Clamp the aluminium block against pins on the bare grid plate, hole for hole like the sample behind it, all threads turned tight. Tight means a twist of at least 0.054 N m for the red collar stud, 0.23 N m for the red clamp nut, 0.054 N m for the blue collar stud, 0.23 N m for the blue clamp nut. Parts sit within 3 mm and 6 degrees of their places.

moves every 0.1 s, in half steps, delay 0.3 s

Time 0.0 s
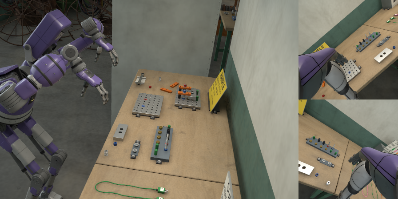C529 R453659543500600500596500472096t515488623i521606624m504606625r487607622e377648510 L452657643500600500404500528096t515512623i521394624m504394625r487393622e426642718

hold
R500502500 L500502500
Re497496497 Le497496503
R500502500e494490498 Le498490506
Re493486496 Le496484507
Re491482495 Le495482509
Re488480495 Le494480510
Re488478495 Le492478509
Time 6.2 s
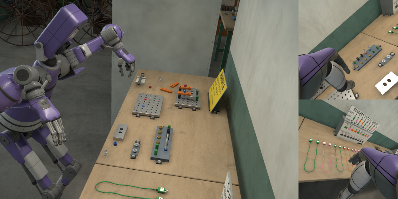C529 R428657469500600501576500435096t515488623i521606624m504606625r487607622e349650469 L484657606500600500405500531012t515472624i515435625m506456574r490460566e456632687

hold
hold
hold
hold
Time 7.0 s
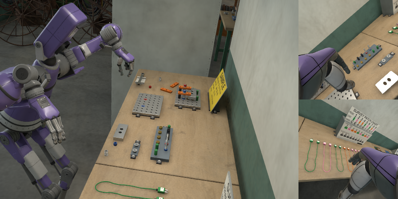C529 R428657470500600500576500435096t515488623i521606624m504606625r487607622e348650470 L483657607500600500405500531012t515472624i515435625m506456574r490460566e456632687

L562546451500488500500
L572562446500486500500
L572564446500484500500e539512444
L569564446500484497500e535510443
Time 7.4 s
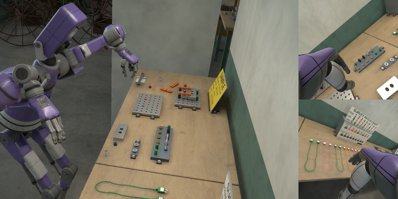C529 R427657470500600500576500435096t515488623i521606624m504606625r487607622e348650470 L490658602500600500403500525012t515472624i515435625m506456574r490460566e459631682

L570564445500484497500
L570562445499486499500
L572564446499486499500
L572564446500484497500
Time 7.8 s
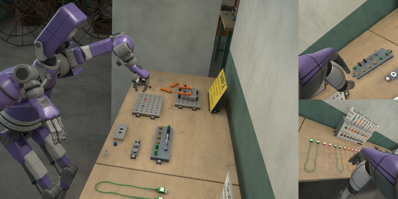C529 R428657470500600500576500435096t515488623i521606624m504606625r487607622e348650470 L506672590499600501401499514012t515472624i515435625m506456574r490460566e468633669

L570562445500484497500
L570562445499484499500e517526421
L573566445499484499500e512530414
L571562448500486497500e507532407
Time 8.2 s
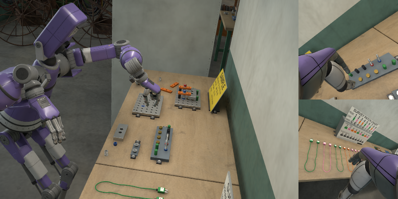C529 R428657470500600500576500435096t515488623i521606624m504606625r487607622e348650470 L522685578499600501400499503012t515472624i515435625m506456574r490460566e475640654

L566564449500486497500
L546558463500490497500
L526550480
L511530494499498499500
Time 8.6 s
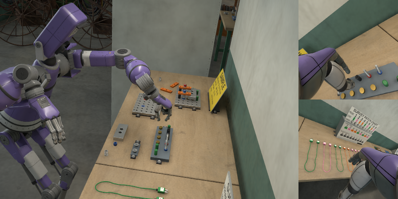C529 R428657470500600500576500435096t515488623i521606624m504606625r487607622e348650470 L537699566499600501400499491012t515472624i515435625m506456574r490460566e478646634

hold
hold
hold
L505510488
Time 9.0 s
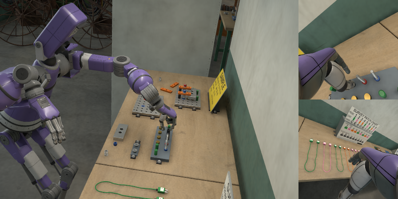C529 R428657470500600500576500435096t515488623i521606624m504606625r487607622e348650470 L542708562500600500401500487012t515472624i515435625m506456574r490460566e477653623

L509520478
L504526480
L502530489
L503526497
L500520500
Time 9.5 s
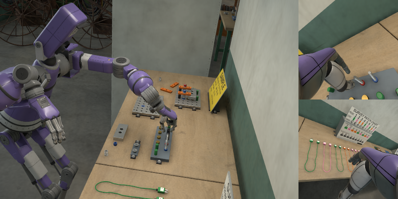C529 R428657470500600500576500435096t515488623i521606624m504606625r487607622e348650470 L543711559500600500401500487012t515472624i515435625m506456574r490460566e476655619

L500508500
L500504500
hold
hold
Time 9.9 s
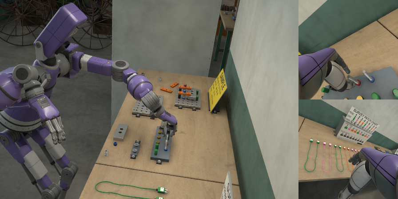C529 R428657470500600500576500435096t515488623i521606624m504606625r487607622e348650470 L543716559500600500401500487012t515472624i515435625m506456574r490460566e476658618

Lt500496500i500502500
Lt500494500i500504500
hold
Lt500495500i500504500
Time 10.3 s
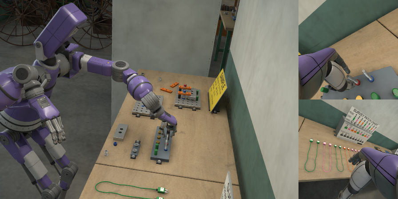C529 R428657470500600500576500435096t515488623i521606624m504606625r487607622e348650470 L543716559500600500401500487011t515472624i515435625m506456574r490460566e476658618

Lt500495500i500504500
Lt500495500i500504500
Lt500495500i500505500
Lt500499499i500501499
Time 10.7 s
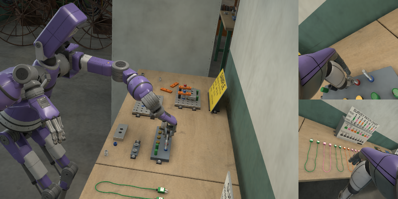C529 R428657470500600500576500435096t515488623i521606624m504606625r487607622e348650470 L543716559500600500401500487002t515465625i515440625m506456574r490460566e476658618

Lt501493497i501507497m500500499r500500499
Lt501487495i502512495m500500497r500500497
L500496500t502484494i503515495
L499474501m500500497r500500497
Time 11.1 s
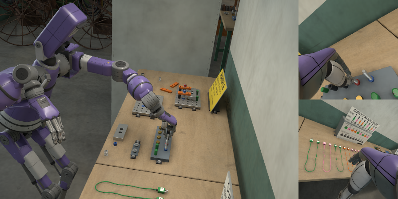C529 R428657470500600500576500435096t515488623i521606624m504606625r487607622e348650470 L543716559500600500401500487000t515463625i516442625m506456574r490460566e476658618

L498450506500498500500i502514495m500500497r500500497
L496438520500492500500m500500497
L492444536500484500500m500500497r500500497e505464534
L488460543500474500500e503466530
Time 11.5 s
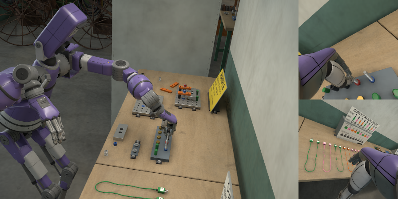C529 R428657470500600500576500435096t515488623i521606624m504606625r487607622e348650470 L543711559500600500401500487000t515462624i517443625m506456570r490460562e476655619

L487480550500468500500m500500497r500499497
L486494555500464500500
L484500560501462501500m500500497r500499498
L482502562501464501500
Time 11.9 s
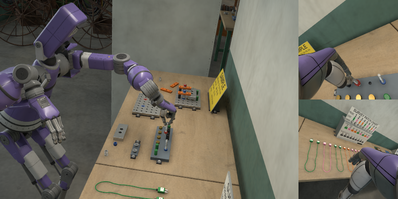C529 R428657470500600500576500435096t515488623i521606624m504606625r487607622e348650470 L541702568501600500405500470000t515462624i516443625m507456567r490459559e477649626

L484502563500464500500m500499498r500499499
L484502563500464500500
L484502563501464501500
L484504563500462503500e500496527
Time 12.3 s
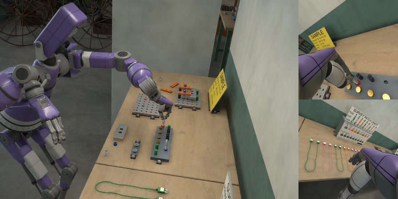C529 R428657470500600500576500435096t515488623i521606624m504606625r487607622e348650470 L538702580501600500415501447000t515462624i516443625m507456564r490458557e478649631

L482504562499464501500
L483502565500464500500
L484502563501464501500
L484502563501462501500e497498527
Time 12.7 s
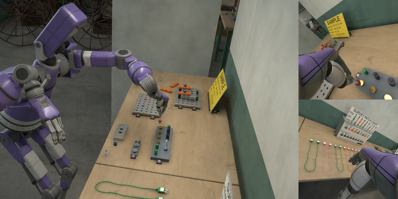C529 R428657470500600500576500435096t515488623i521606624m504606625r487607622e348650470 L534703594500600499434500425000t515462624i516443625m507455564r490458556e478649639

L484502560501464501500e495482527
L484502563500464500500e495474527
L484502563500464500500e492474530
L484502563501464501500e492472525
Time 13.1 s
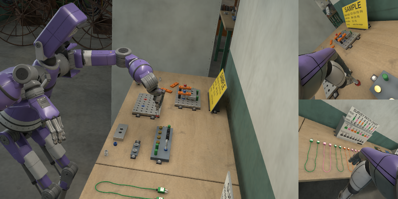C529 R428657470500600500576500435096t515488623i521606624m504606625r487607622e348650470 L530703610500600500460500408000t515462624i516443625m507455564r490458556e477648648

L484500563501462501500e489476528
L484500563500462500500e489482530
L484504563499464501500e492488527
L484502563499464501500e490488529
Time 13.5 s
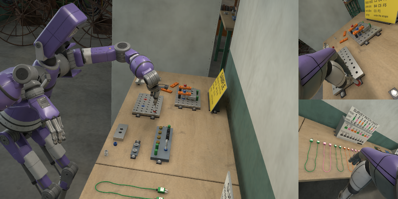C529 R428657470500600500576500435096t515488623i521606624m504606625r487607622e348650470 L526704624501600500487500401000t515462624i516443625m507455564r490458556e475642655

L484502563501464501500t503486495m500500499r500499499
L483502565501462501500
L483502565500462500500
L484502563500464500500
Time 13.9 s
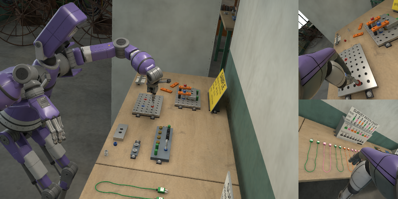C529 R428657470500600500576500435096t515488623i521606624m504606625r487607622e348650470 L523704638500600500515500401000t515462624i516443625m507455563r490457556e473640662

L484502563500464500500
L484502563500464500500
L484502563501464501500
L484502560501464501500e485500526
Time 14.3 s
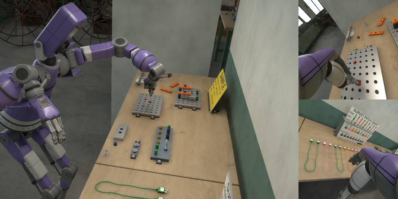C529 R428657470500600500576500435096t515488623i521606624m504606625r487607622e348650470 L520705651501600500539499408000t515462624i516443625m507455563r490457555e471642668

L484502563500464500500
L485502562500464500500
L485508556500466500500
L490520542500476500500
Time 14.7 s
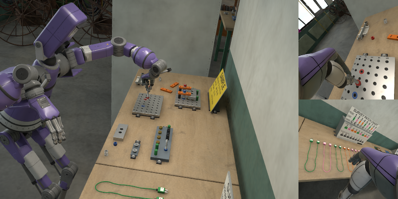C529 R428657470500600500576500435096t515488623i521606624m504606625r487607622e348650470 L516705665500600500563500423000t515462624i516443625m507455563r490457555e467643675

L494528524501488501500
L498520509
L499508501
hold
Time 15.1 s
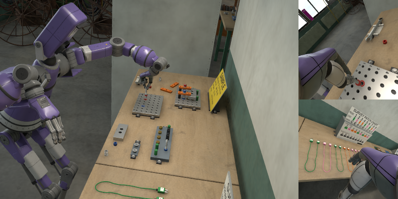C529 R428657470500600500576500435096t515488623i521606624m504606625r487607622e348650470 L513709676500600500579500438000t515462624i516443625m507455563r490457555e465646680

hold
L497506500499500499500
L496512502
L499512501
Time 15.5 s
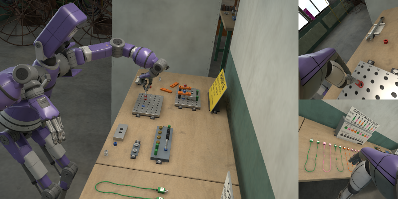C529 R428657470500600500576500435096t515488623i521606624m504606625r487607622e348650470 L513710676500600500579500439000t515462624i516443625m507455563r490457555e465647680

L500512500
L504510498
L507508498
hold
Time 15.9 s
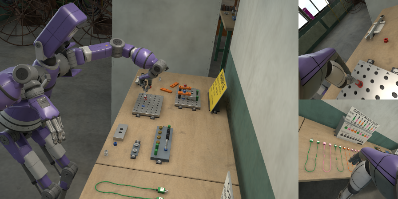C529 R428657470500600500576500435096t515488623i521606624m504606625r487607622e348650470 L513713676500600500579500439000t515462624i516443625m507455563r490457555e464648681

hold
L500502500
hold
L500502500500506500500
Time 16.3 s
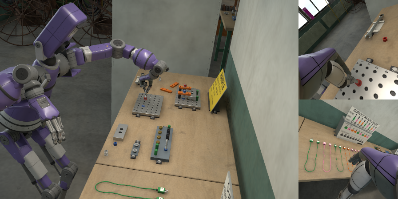C529 R428657470500600500576500435096t515488623i521606624m504606625r487607622e348650470 L513714676500600500579499439000t515463624i516444625m507455563r490457555e465648680

L500502500500544500500
L500502500500584500500e475486534
L500502500500600500500
L500502500500602500500e456490552
L500502500500604500500
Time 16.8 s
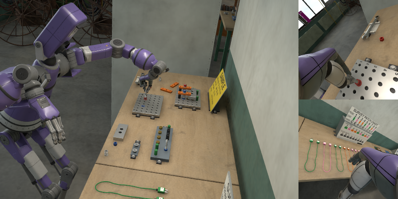C529 R428657470500600500576500435096t515488623i521606624m504606625r487607622e348650470 L513714676500600500563500422000t516463624i516444625m507455563r490457555e462647684

L500502500500604500500
L500504500500604500500
L500502500499604499500
L499502501499604499500
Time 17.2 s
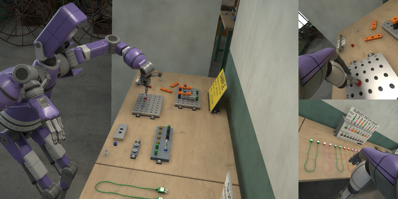C529 R428657470500600500576500435096t515488623i521606624m504606625r487607622e348650470 L513714676500600500490500400000t516463624i516444625m507455563r490457555e451647696

L500502500500602500500
L500502500500604500500
L499504501499602499500
L499502501499596499500
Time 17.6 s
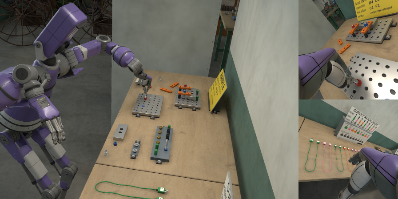C529 R428657470500600500576500435096t515488623i521606624m504606625r487607622e348650470 L513714676500600500429500430000t516462624i516444625m507455563r490457555e437652705

L500502503499586499500
L500504503499582501500
L500502503500582500500
L501502501500582500500t499486495
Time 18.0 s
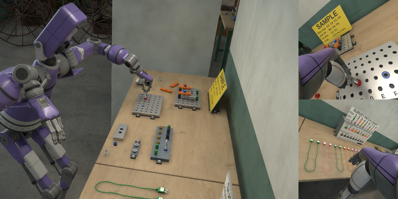C529 R428657470500600500576500435096t515488623i521606624m504606625r487607622e348650470 L513714676500600500400500506000t517462624i516443625m507455563r490457555e422658712

L501504501499584501500
L501502501499588501500
L501502501500594500500
L501502501500600500500
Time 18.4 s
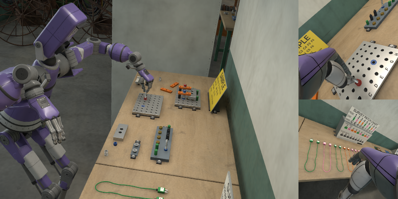C529 R427657470500600500576500435096t515488623i521606624m504606625r487607622e348650470 L513714676500600501423500563000t517462624i516443625m507455563r490457555e427656710

L501502501500604500500
L503502500501604501500
L501502499501606501500e599496419
L501502499500606503500
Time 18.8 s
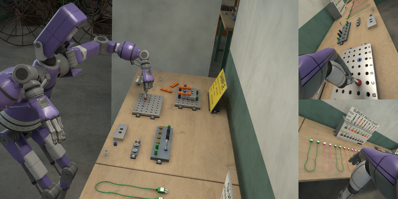C529 R427657470500600500576500435096t515488623i521606624m504606625r487607622e348650470 L513714676501600500484500599000t517462624i516443625m507455563r490457555e443653702

L501502499503606503500t498487495i503515494
L501502499503606503500
L500502497501602501500e546496434
L500502497501606501500
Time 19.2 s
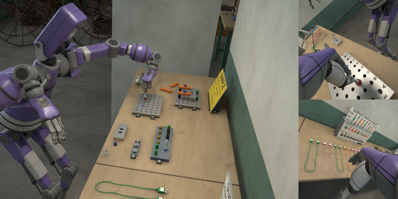C529 R428657470500600500576500435096t515488623i521606624m504606625r487607622e348651470 L513714676501600499550500587000t517461624i516443625m507455563r490457555e458653689

L501502499503576503500
L501500499503536503500
hold
hold
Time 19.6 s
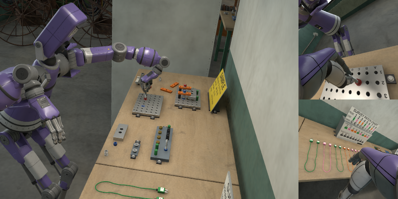C529 R428657470500600500576500435096t515488623i521606624m504606625r487607622e348650470 L513714676501600499597499526000t516462624i517444625m507455563r490457555e468652675

L499502499500498500500t500490497i501510496
L499502499500488500500t500497499i500503499
L500502497500450500500t500501500i500499500
L501502499500412500500t500501500i500499500
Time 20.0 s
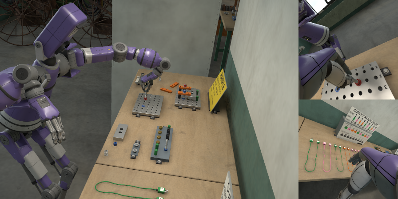C529 R428657470500600500576500435096t515488623i521606624m504606625r487607622e348650470 L513714676500600500599500510000t516462624i517444625m507455563r490457555e469652674

L500502500500396500500t500501500i500498500e474502547
L499500501500392500500t500502500i500498500
L499498501499394501500t500503500i500497500
L499498501497392500500i500498500
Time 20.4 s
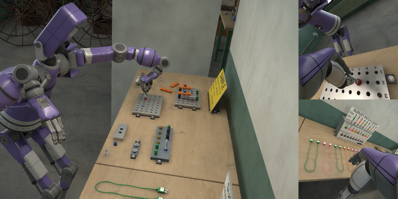C529 R428657470500600500576500435096t515488623i521606624m504606625r487607622e348650470 L513715676501600500590499544001t516464624i517442625m507455563r490457555e467654676

L499498501499392499500t500503500i499498500m500501504r500502504e406494588
L499498501499392499500m500501506r500503506
L499500499499392499500t500502500i499499500m500501504r500502508
L499500499500396500500i499499500m500501507
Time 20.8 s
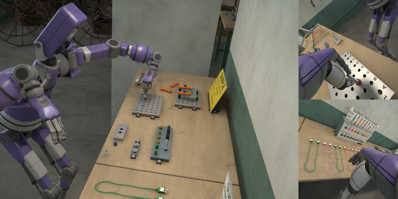C529 R428657470500600500576500435096t515488623i521606624m504606625r487607622e348651470 L514715676500600501530499595005t516467624i517439625m507455563r490457555e454653693

L499500499499402499500r500500504
L499498499499412499500m499500505
L499500499499416499500e451516516
L501500499499420499500r500500501
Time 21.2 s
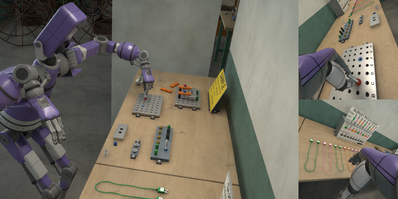C529 R428657470500600500576500435096t515488623i521606624m504606625r487607622e348650470 L513715676499600501451499587007t515469624i516437625m507457569r490459563e433654707

L500500500500420500500
L500498500500418500500
L500500500499414499500
L503500500500412500500
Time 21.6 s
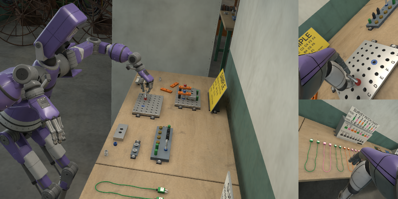C529 R428657470500600500576500435096t515488623i521606624m504606625r487607622e348651470 L513715676500600500408500540007t515469624i515437625m506457574r490460565e422657711

L503500500500402500500
L503500500500394500500
Re500500500 L501500501500390500500e588476458
L501500501501392501500
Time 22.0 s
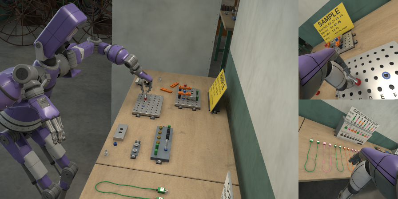C529 R428657470500600500576500435096t515488623i521606624m504606625r487607622e348651470 L513715676500600500403499477007t515469624i515437625m506457574r490460566e426656710

L501496501501392501500
L500502500500394503500
L500502500500392503500e573488436
L499500499500390503500
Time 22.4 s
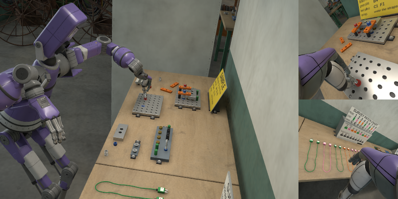C529 R428657470500600500576500435096t515488623i521606624m504606625r487607622e348651470 L514714676501600499458499409007t515469624i515437625m506457574r490460566e447651699

L500498500501392501500
L499502499500392503500e546508445
L499502499499394501500e537494450
L500500500500410500500e531484456
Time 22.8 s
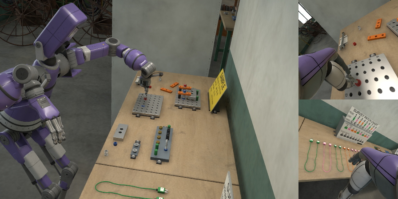C529 R428657470500600500576500435096t515488623i521606624m504606625r487607622e348651470 L513714676501600499528499404007t515469624i515437625m506457574r490460566e458650689

L501498501501454499500
L501498501500488500500
hold
hold
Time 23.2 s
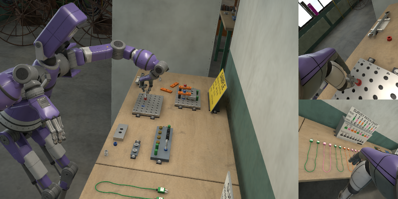C529 R428657470500600500576500435096t515488623i521606624m504606625r487607622e348651470 L513715676500600499587500451007t515469624i515437625m506457574r490460566e466649678

L500500500t499496500i500504500
L500498500
L500498500501502499500t500495500i501504500
L500498500501512499500t500496500i500505500
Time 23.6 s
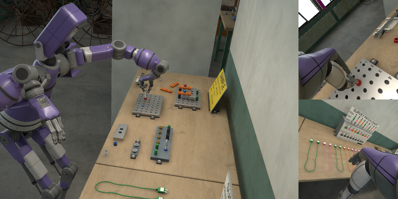C529 R428657470500600500576500435096t515488623i521606624m504606625r487607622e348651470 L513714676500600499590500456007t515469624i515437625m506457574r490460566e467649677

L500500500500548500500t500496500i500504500
L500500500501586501500t500501500e476478530
L500500500501602501500t501495498i501505498r500500499
L500500500500608500500t501488496i502511496m500500497r500500497
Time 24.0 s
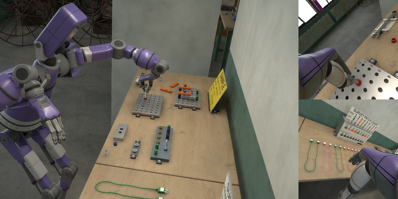C529 R428657470500600500576500435096t515488623i521606624m504606625r487607622e348651470 L513714676501600500585499447000t515464625i516442626m506457574r490460566e466649678

L500500500500608500500t501484494i503515494e451494558
L499500499500604500500m501500497r500500497
L497500500500604500500t500484495m501500497r500500497
L500500500499604501500t500485495m500500497e419534564
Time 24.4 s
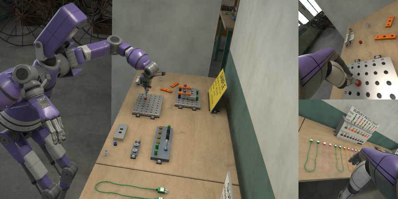C529 R428657470500600500576500435096t515488623i521606624m504606625r487607622e348651470 L514714676500600500524500403000t516463624i516444625m506456572r490459564e459646687

L500500500499606501500m500500497r500500497
L499500501500606500500m500500497
L499500501499606499500t501486495m500500497r500499497
L499500501499604499500
